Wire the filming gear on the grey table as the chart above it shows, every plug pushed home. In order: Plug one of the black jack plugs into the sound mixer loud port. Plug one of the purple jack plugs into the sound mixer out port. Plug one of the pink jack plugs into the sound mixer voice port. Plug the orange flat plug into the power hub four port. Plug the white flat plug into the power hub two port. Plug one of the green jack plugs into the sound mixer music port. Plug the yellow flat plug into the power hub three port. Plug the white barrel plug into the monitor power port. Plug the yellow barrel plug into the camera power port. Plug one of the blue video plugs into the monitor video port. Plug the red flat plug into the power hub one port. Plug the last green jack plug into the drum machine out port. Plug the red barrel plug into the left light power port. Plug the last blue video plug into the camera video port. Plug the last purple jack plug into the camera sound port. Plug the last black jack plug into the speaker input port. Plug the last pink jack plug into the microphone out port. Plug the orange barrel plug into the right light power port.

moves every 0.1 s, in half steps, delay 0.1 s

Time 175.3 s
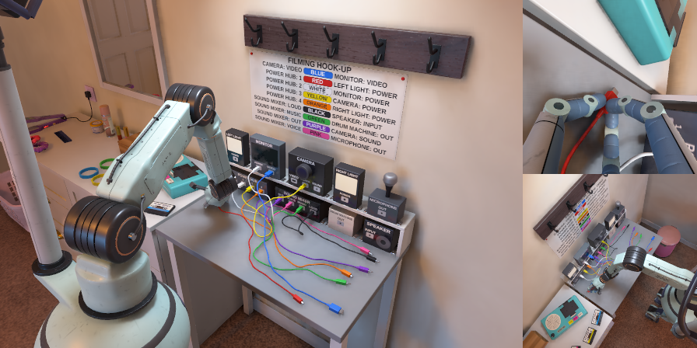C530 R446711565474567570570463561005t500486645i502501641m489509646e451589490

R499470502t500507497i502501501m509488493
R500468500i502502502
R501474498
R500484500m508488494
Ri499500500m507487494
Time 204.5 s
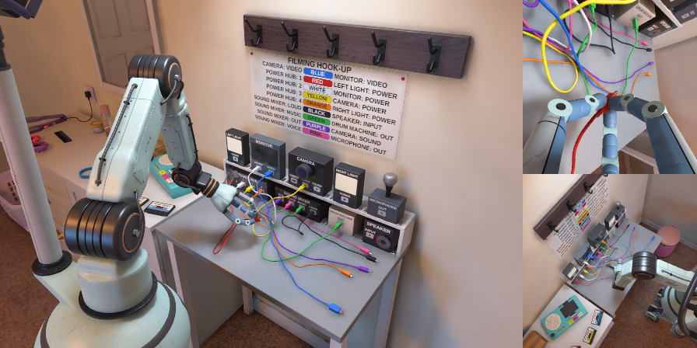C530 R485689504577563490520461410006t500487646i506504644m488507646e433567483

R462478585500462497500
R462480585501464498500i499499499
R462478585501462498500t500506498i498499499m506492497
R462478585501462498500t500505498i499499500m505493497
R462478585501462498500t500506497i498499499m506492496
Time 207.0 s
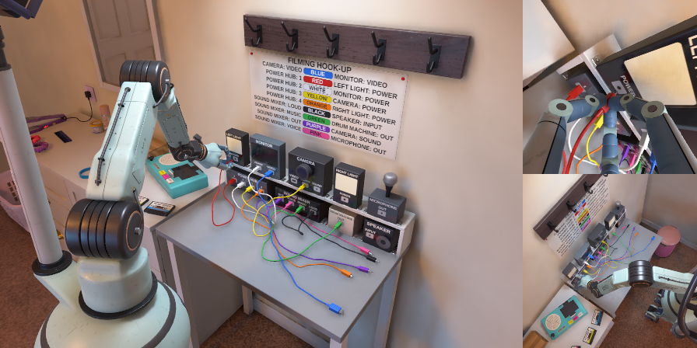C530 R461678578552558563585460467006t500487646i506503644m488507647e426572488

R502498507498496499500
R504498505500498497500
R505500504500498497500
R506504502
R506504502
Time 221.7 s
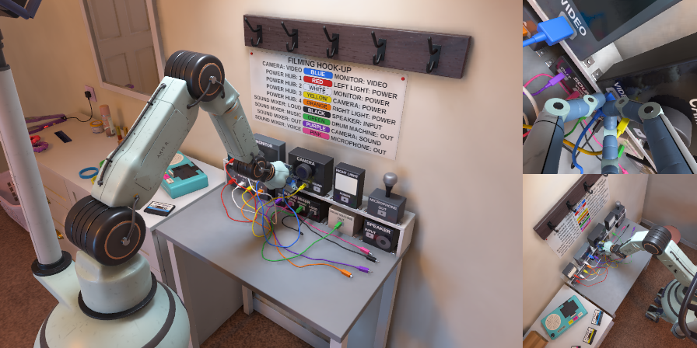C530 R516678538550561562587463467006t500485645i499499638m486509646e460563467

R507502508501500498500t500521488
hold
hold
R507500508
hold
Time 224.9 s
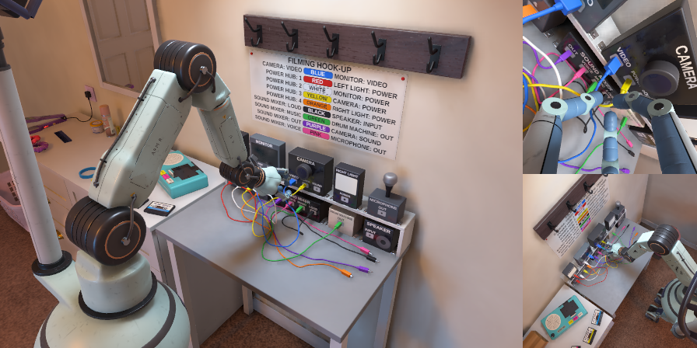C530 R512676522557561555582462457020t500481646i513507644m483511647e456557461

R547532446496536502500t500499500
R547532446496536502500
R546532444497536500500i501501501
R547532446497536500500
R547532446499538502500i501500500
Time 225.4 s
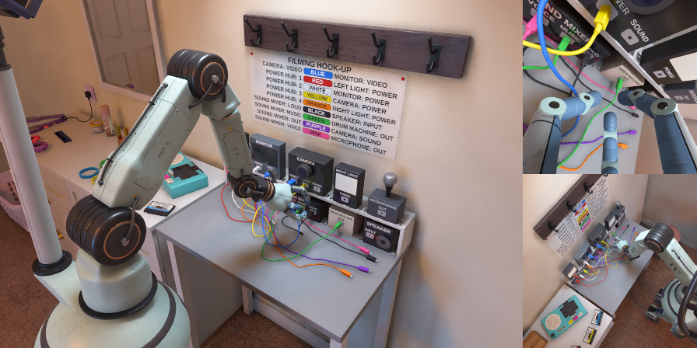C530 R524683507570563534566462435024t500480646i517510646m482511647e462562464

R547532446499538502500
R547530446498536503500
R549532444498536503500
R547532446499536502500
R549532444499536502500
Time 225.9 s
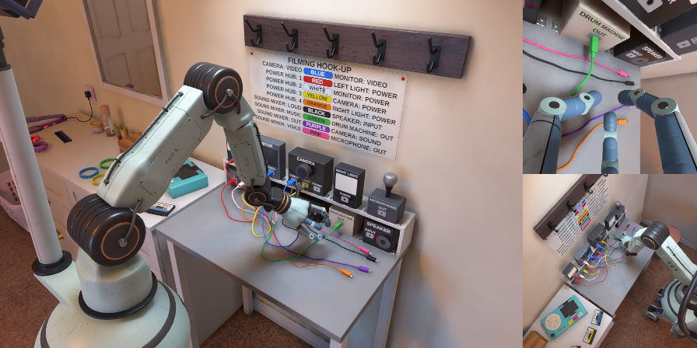C530 R538692491576565508541463416025t500480646i518510646m482511647e469570465

R549530444499536502500
R549530444499536502500
R541526454500532503500
R534522463500526503500
R520512478500514500500
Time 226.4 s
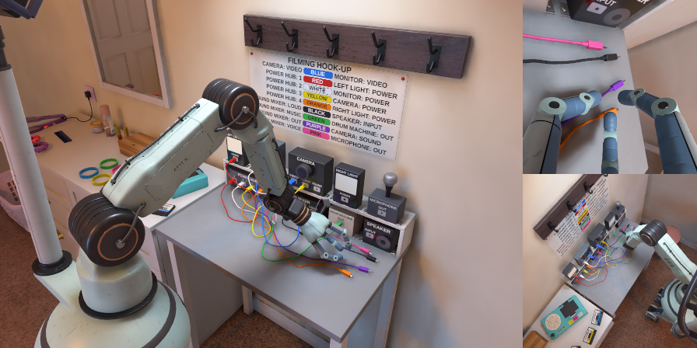C530 R552701475572567481510463408025t500480646i518510646m482511647e478579464

R506504492
hold
hold
R510502497499504502500t500502500i498499500m502498500
R521504493499508502500t500503499i495498498m505497498
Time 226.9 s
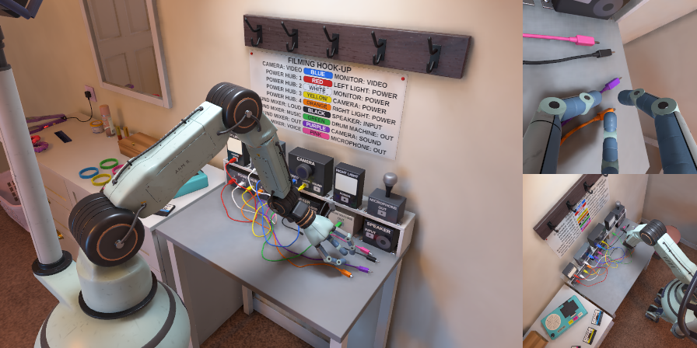C530 R553702473571567478506463407025t500480646i518510646m482511647e480582464

R529508489502510501500t500499500i499500500m501499500
R533508487502510501500t500504498i494497497m506496497
R535508487500512503500t500499501i502501501m499501501
R535508487500512503500t500503499i497498498m504498498
R534510489500512503500t500506498i493496497m507496497
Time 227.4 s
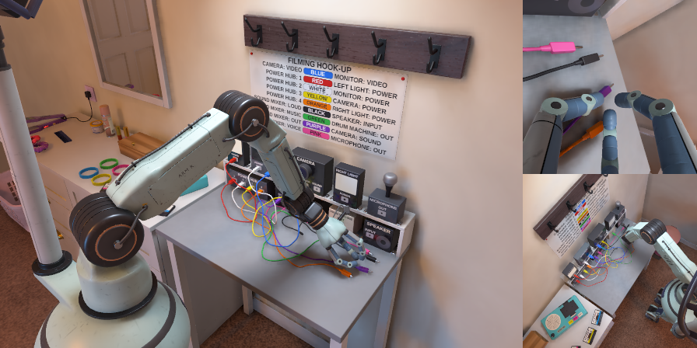C530 R562705469567569471497463407017t500482646i514508645m486508645e484586462

R533512487502512501500t500499501i502501501m498501501
R523518490500508500500
R511524496t500496502
R496518505
R485508509i501500501
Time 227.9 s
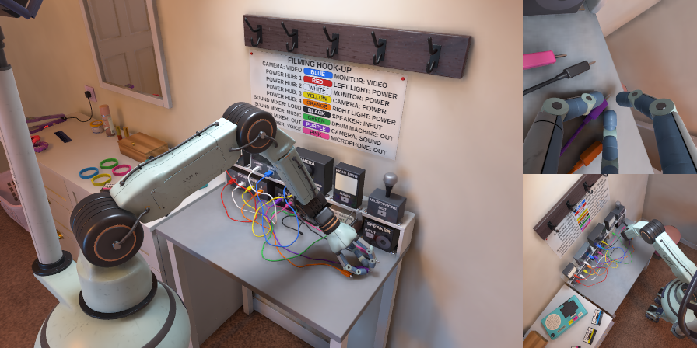C530 R568710467564569466490463407019t500482647i515509646m485509646e488593461

R483504509
R485502509
R492502504
Rm498500501
hold
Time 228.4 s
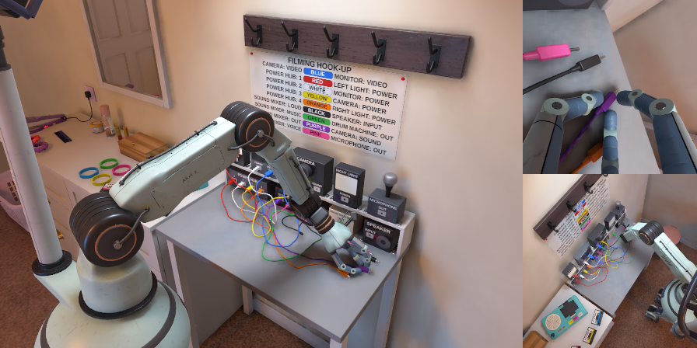C530 R564710469564569466491463407020t500482646i516509647m485509647e487593463

hold
R501504498t500505500i495497500m504497500
R501508498
Rt500504500i495497500m505497500
R501504498t500499500i498499499m502498499
Rt500503498i495497496m506495496
Rt500507497i491495494m510492493
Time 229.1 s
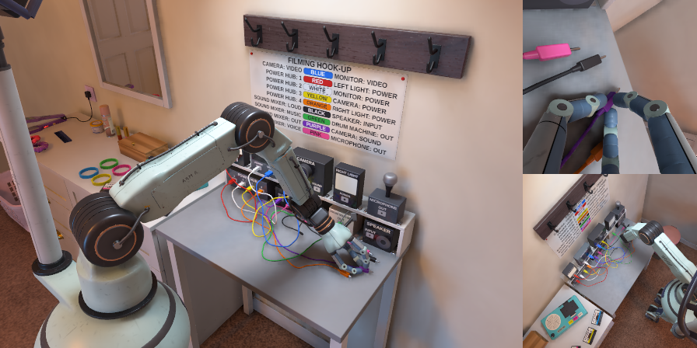C530 R565711469564569466491464407011t500487646i511506647m488508648e487594463

Rt500508496i490495494m511492493
Ri493496496m510491493
R501496498i496498498
R501490498t500507497i497498499m510490494
R500480500t500506497i500499500m508491495
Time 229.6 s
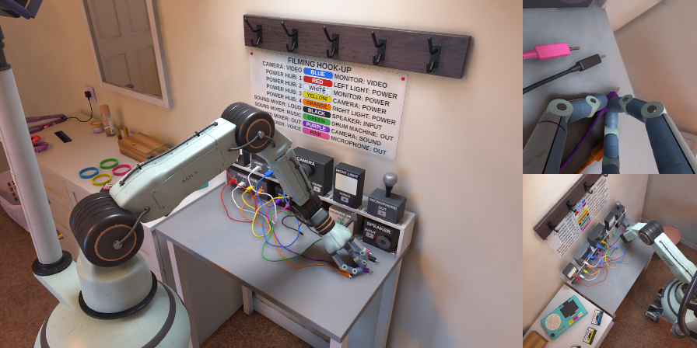C530 R565711469564569466491463407004t500488645i504503642m490508646e487594463

R500472500t500505498i502501501m506492496
R500468500
R500472500m505491496
R500484500i499500500
Rt500504498i502501501m502494497
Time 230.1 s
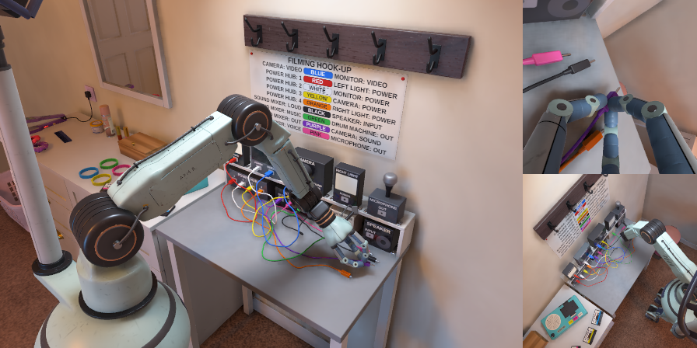C530 R565704468564569466491464407005t500487646i505503643m490508646e485588462

R500498500
hold
hold
R491494511500492500500
R480488522500482500500
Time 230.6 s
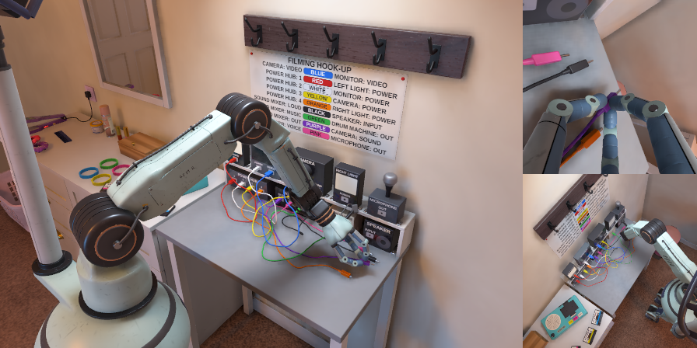C530 R565703468564569466491463407007t500487646i507504643m488507646e485588462

R469482529498474499500
R466478534500468497500
R463476537500464497500
R465476536498464499500
R465476539500466500500
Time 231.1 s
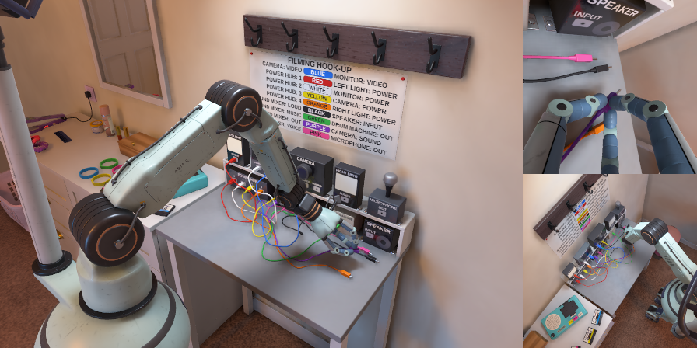C530 R558698476571568481511463408007t500487646i507504644m488507646e479579462

R465476539501466498500
R465476536500464497500m504494498
R465476536498464499500
R466476537500466500500
R465476539501466498500
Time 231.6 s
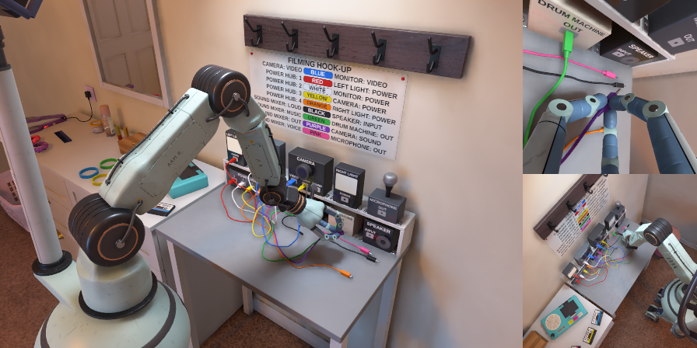C530 R547691488574566508543462418007t500487646i507504644m488507646e473570461

R465476539500464497500
R466476537501464498500
R467478535501464498500i499499499m505493496
R468476538501464498500t500505498i497499499m506492496
R466476540501464498500t500506497i496498498m507491495
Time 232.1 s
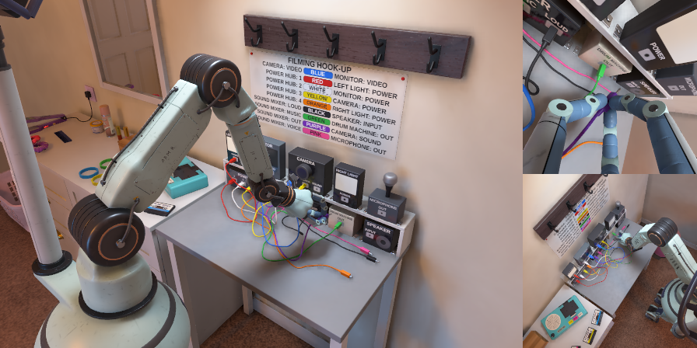C530 R538685498570565530565461434007t500487646i507504644m488507647e469563458

R466476537501464498500t500507497i496498498m508491495
R468476538501464498500t500508496i496498498m509491494
R472476542501466498500i497498498m510490493
R488488544501474498500
R507498546503482500500
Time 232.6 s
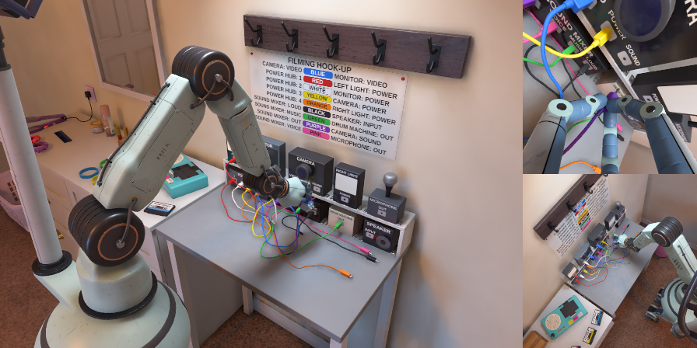C530 R528678511556564554583459462003t500487646i503502642m489507646e466558455

R518504539502490501500t500506497i502501501m506492496
R519504528
R510502513
Ri500500501
R500500500t500504499i503502502m503495498
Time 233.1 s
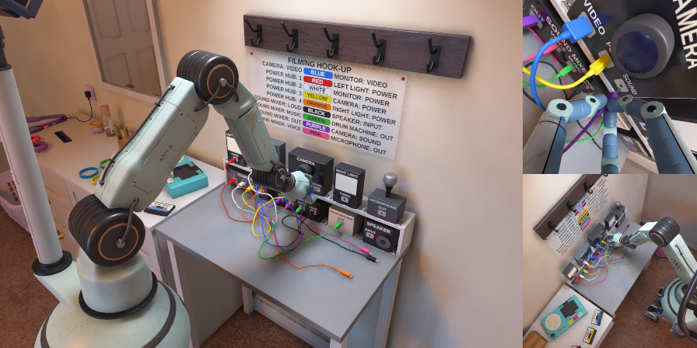C530 R531678520551563559586460469005t500487646i504502642m488507646e468561457

hold
Ri502501501
R502500501499500502500t500504498
R505500504496498502500
R506498505495498504500
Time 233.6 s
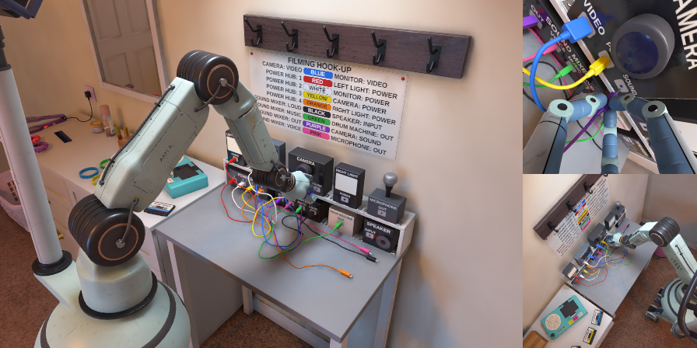C530 R531678520550563559586460469007t500487646i507504644m488507647e468561457

R506498505495500504500
R506502505
R505504504
R505504504
R504502501
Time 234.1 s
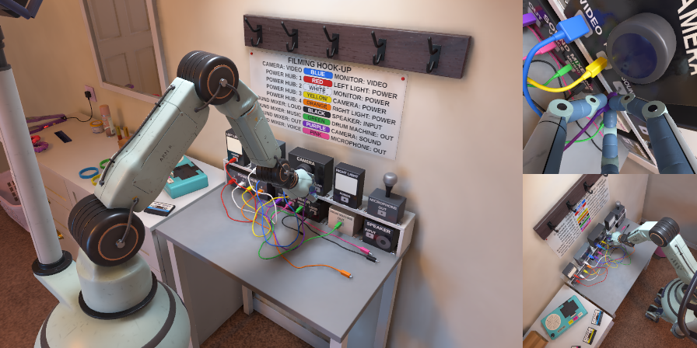C530 R533678521549566557587461471007t500487646i507504644m488507647e468562457

R503500502
R504498505
R504500508
R505500506m504494497
Rt500505497i498499499m506494496
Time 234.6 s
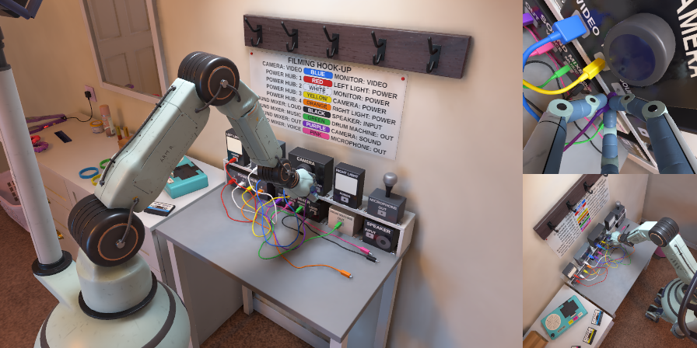C530 R533678522549566557587461471007t500487646i507504644m488507647e469562457

Rt500506497i497498498m507493495
Rt500507496i496498497m508493495
Rt500508497i496498498m509492495
Rt500511495i494497497m512491493
R504498505t500515492i490494493m518487488
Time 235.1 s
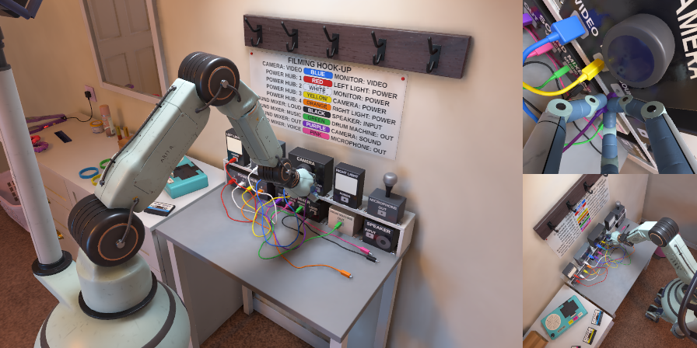C530 R533678522549566557587461471005t500487646i504502642m488506646e469562457

R504496505t500516491i489493492m519487487
R505496506
R507498508i491495494
R508500509
R510502510
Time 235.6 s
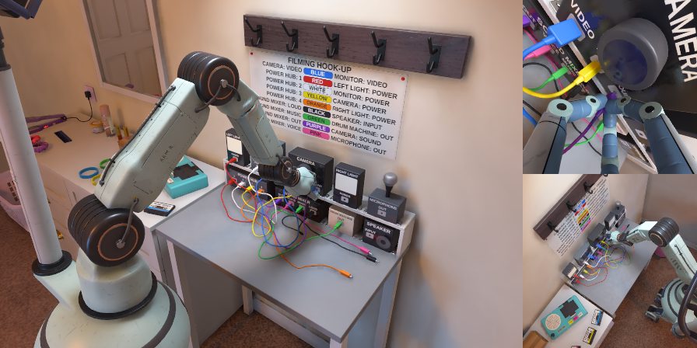C530 R534677523549566557587461471002t500488645i502501640m489506646e468562457

R510502513t500516491i493495495m518486487
R510502513
R510502513
R510502513
Ri494496496m519487487
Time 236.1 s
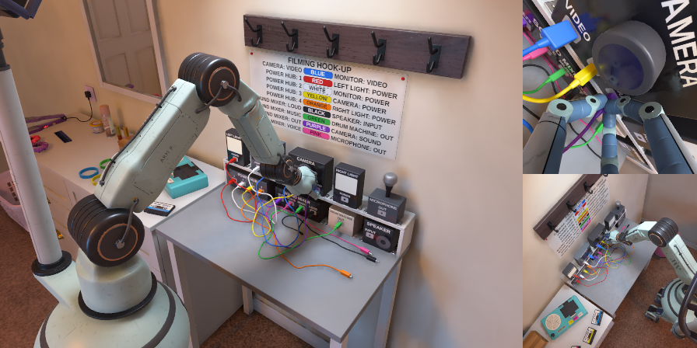C530 R535677524549567556587461471002t500487645i501501640m488506646e469563458

R503502502500500500500
hold
hold
hold
hold
Ri495496497
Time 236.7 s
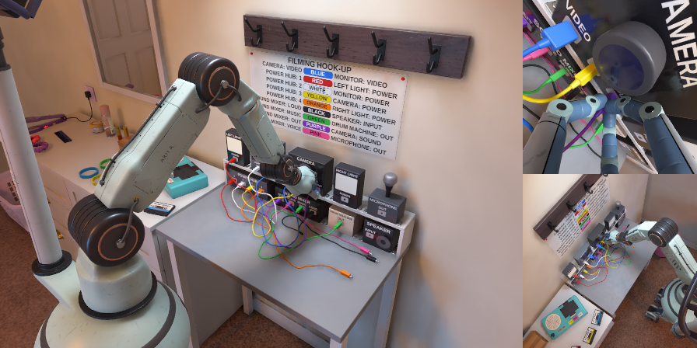C530 R535677524548567556587461471002t500487646i501501640m489506646e469563458

Rm518487488
R503500502t500508496i498498499m509493495
R501500498t500499500i501500500m499500500
Rt500498500i502501500m498501500
Rt500496500i504503500m496502500
Rt500491500i512507503m492505500
R498500499t500489500i514508504m492505500
R492496491t500493500i513508504
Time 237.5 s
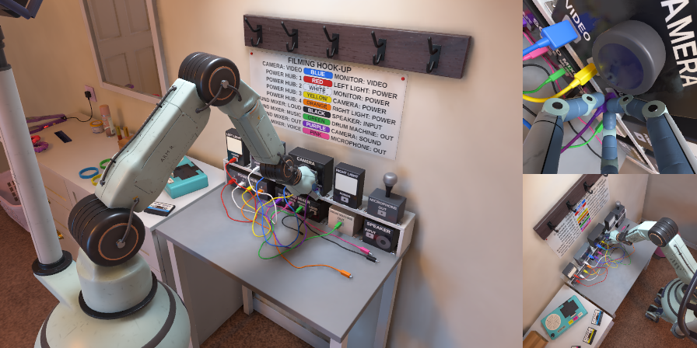C530 R535677524549567556587461471012t500482646i506503641m484508646e469563458

R482490478t500498500i509505503m498502500
R471486465i506503503
R466482456i503502502
R473490443498506499500
R489504433498518496500i501501500
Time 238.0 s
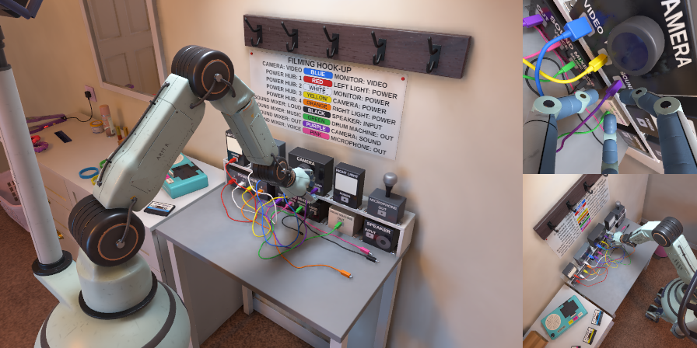C530 R530675518549567556587461471031t500475646i520511646m479512646e466557454

R507520432496526495500
R524532437494532495500
R531536438491534495500
R531536438491534495500
R531538438492534497500
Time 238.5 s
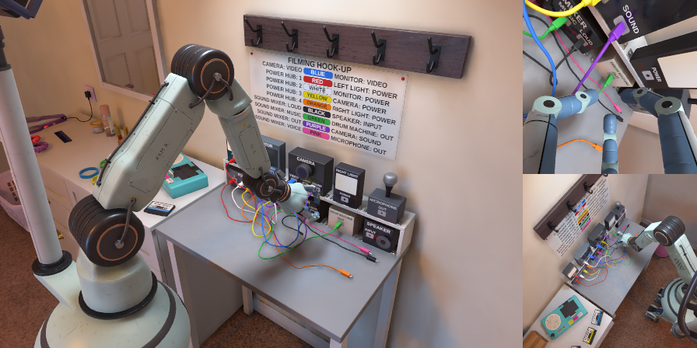C530 R531679500562566542578457455032t500475646i521512646m479512646e467558453

R532538439492534497500
R534536440490536497500
R534536440490536497500
R532538439491534498500
R534536437491534498500
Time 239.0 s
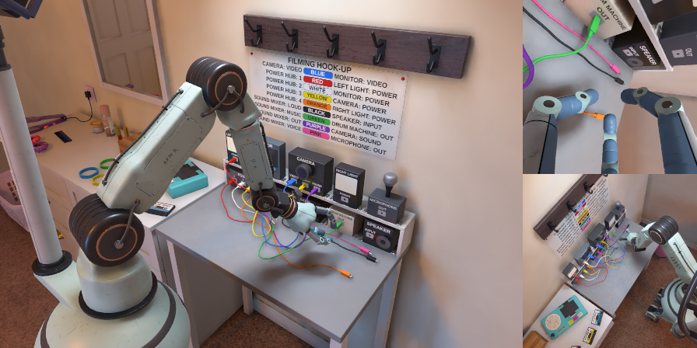C530 R541690480573567512556449435032t500475646i521512646m479512646e473566457

R530532445492532501500
R523526457493526502500
R514516473496516499500
R506506489
hold
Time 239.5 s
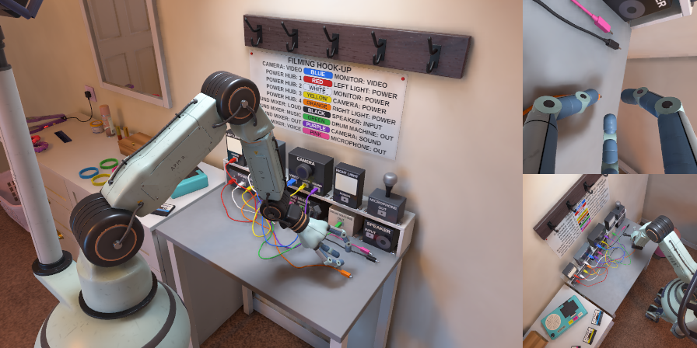C530 R548698467573567490540445426032t500475646i521512646m479512646e479574458

R500500500
hold
R506510499496498502500
R516528499490492503500
R518538499489490501500
R513540500490492503500
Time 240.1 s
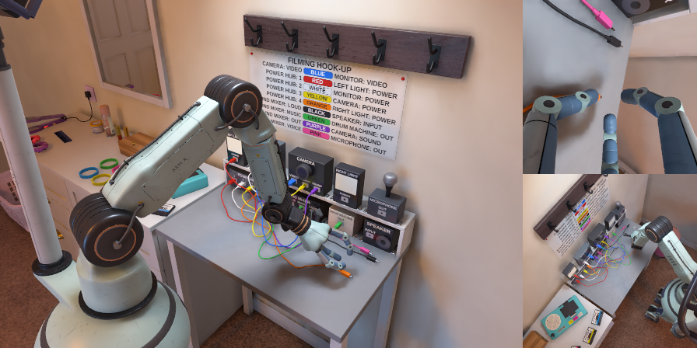C530 R550700466573567488540443428032t500475646i521512646m479512646e481577458

R499532494
R487520485498498499500
R474508475
R465502467
R473490476
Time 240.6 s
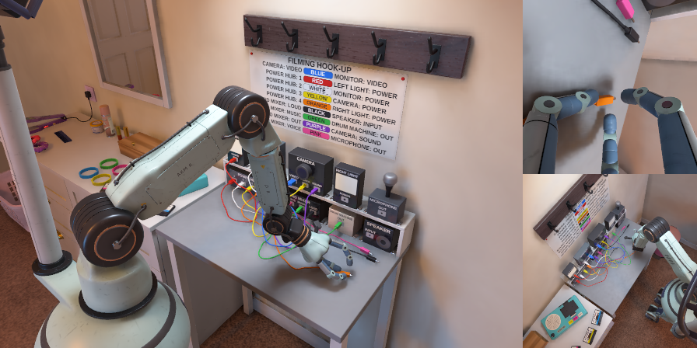C530 R549708463574567488544439434032t500476646i521512646m479512646e484582459

R491472493503500500500
R515468517511500496500
R541478542520502490500
R554488555527502488500
R555492556531500486500
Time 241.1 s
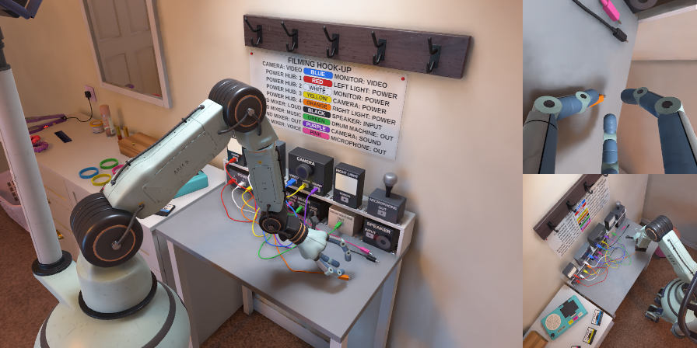C530 R550703464576565493541444428032t500476646i521512646m479512646e483578457

R550492549530498488500
R541494542525498491500
R525496527516498495500
hold
hold
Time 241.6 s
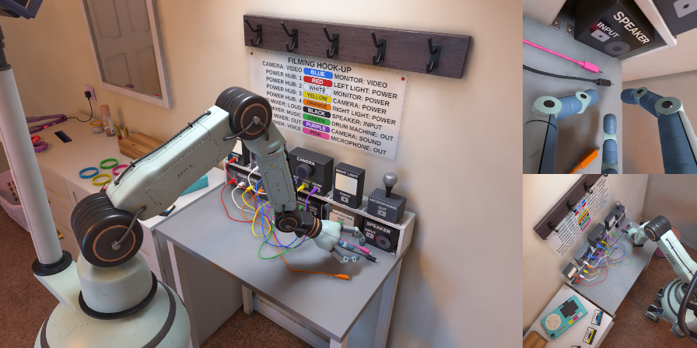C530 R561701476581558507537458417032t500476646i521512646m479512646e486583457

hold
hold
R519510508
R537522514
R543532516
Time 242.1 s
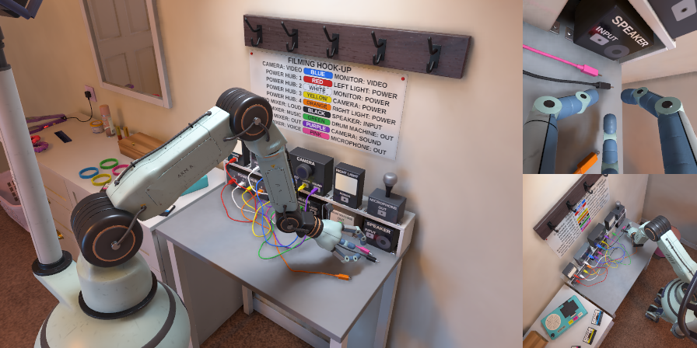C530 R562701477581557508537459417032t500476646i521512646m479512646e486584457

R537534514
R518528506494500501500
R500518497488500503500
R487506487477500507500
R482498481469500511500
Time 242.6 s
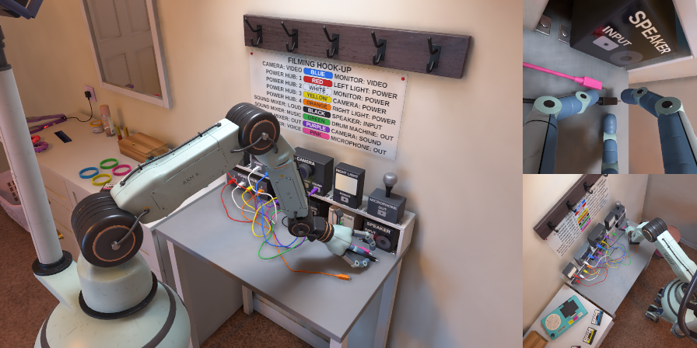C530 R570709480581559505538456419032t500476646i521512646m479512646e490593459

R477496477467500513500t500500501
R474496475469500514500
R469496471481500511500
R465498463491500505500
R462500458
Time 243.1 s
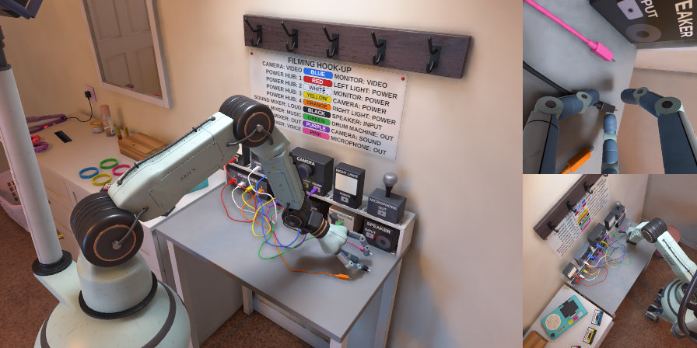C530 R563708473574566490544440433032t500476647i521512646m479512646e487588460

R464498462
R475486473
R489474491503502500500
R506474525512502494500
R521482557523500487500
